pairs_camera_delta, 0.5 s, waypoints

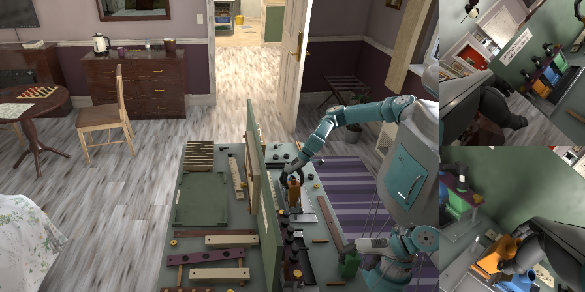R 342 182 1393, 14 90 42, -99 13 4, 47, tips 15 12 125, 21 75 126, 4 74 125. L 422 363 928, -18 80 57, 95 30 -11, 60, tips 15 -9 125, 21 -84 125, 4 -85 125. Base. Camera 1050, -2 -84 -54

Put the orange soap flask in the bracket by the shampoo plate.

R: position x=-4 y=+1 z=+4 rotation rx=+0.0 ry=+0.0 rz=+0.1 grip=-15 thumb thumb_x=+1 thumb_y=+13 thumb_z=-1 index index_x=+0 index_y=-8 index_z=-1 middle middle_x=+0 middle_y=-5 middle_z=-1 | L: position x=+0 y=+0 z=+0 grip=-1 thumb thumb_x=+0 thumb_y=+0 thumb_z=+0 index index_x=+0 index_y=+0 index_z=+0 middle middle_x=+0 middle_y=+0 middle_z=+0 | base forward=+0 left=+0 turn_left=+0.0
